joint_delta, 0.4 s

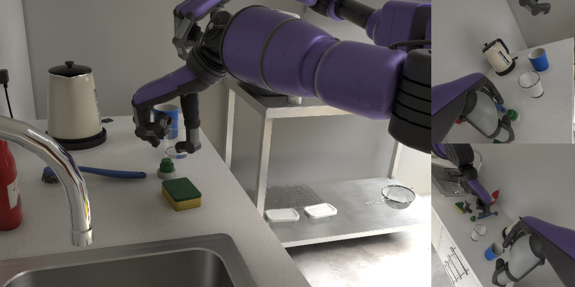R joints 3 99 20 114 101 -64 8, 649 -594 234, 3 1 -100, 94 34 3, 23, tips 29 47 196, 29 117 198, 11 76 129, -17 70 116, -37 68 104. L joints 98 -6 -89 71 66 -61 45, 800 -295 77, 3 -3 -100, -79 62 -4, 24, tips 29 -47 195, 29 -117 198, 11 -76 127, -17 -73 109, -37 -67 99. Torso joints 404. Camera 964 671 491, -27 -89 -38, -96 27 4

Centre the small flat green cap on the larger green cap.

R499499500501498501501501t500501500i500499500m500500500r500500500l500500500 L541535532578514437544501t500500500i500501500m500500503r500501504l500499504 T501
